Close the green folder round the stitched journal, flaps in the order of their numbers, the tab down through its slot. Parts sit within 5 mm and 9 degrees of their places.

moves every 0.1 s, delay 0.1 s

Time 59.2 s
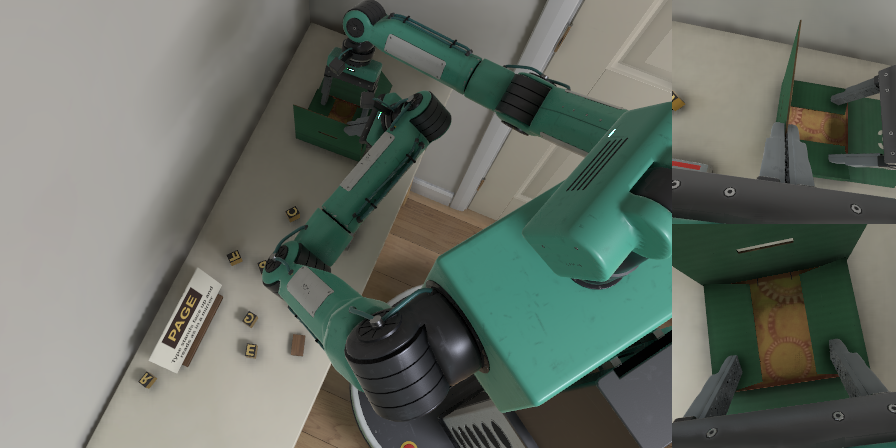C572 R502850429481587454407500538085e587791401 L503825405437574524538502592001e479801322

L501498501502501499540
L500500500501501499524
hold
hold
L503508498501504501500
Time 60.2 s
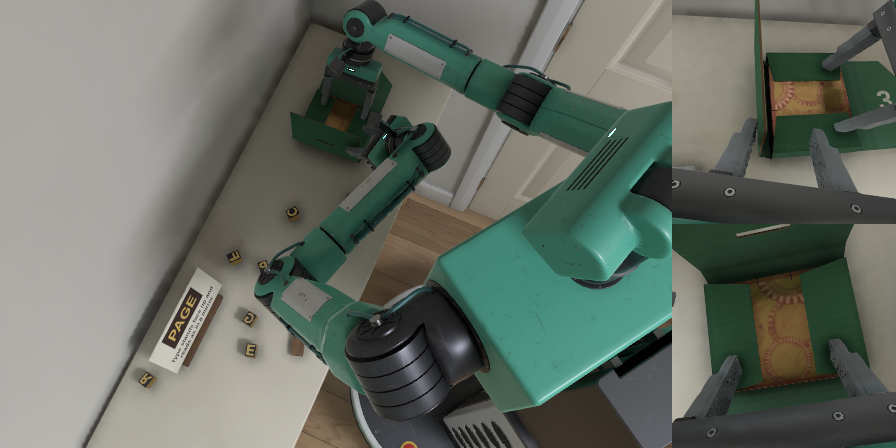C572 R502850429481587454407500538085e587791401 L509839403444572542560500580051e475803315

L508514507499519499500
L507508508498518498500
L507504507497518497500
L506502506496519497500
L506501506496518497500
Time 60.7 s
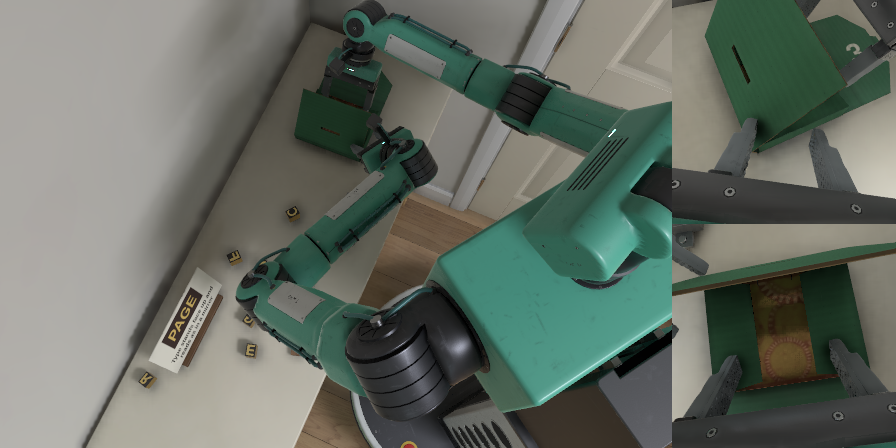C572 R502850429481587454407500538085e587791401 L513845407464575556584500554051e468800312

L506500506496517497500
L506500506496516498500
L505500505495516498500
R502503498 L504500504495513498500
R502498498 L502500502497507499500
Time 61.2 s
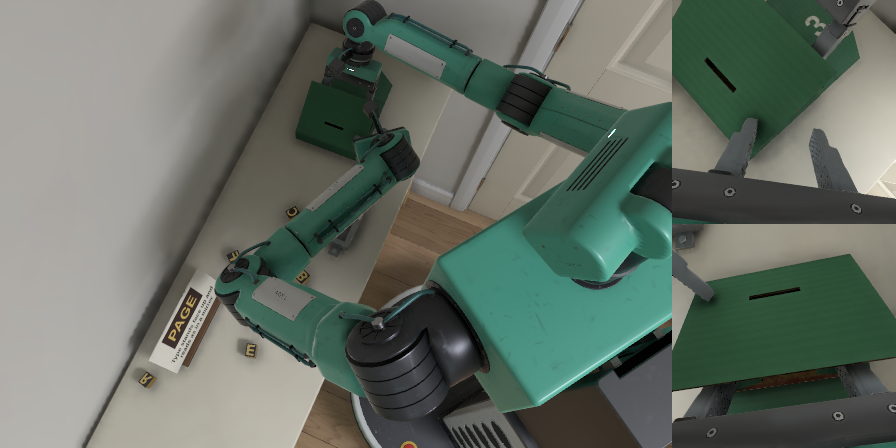C572 R502850429481587454407500538085e587791401 L516845410485581557597500525051e459794313

R506493503501504500485 L501500500
R513489512503510499500 L501500499499501500500
R517489517503515498483 L501500499499501500500
R516491514503518498500 L502500499499502500500
R514493509502519499486
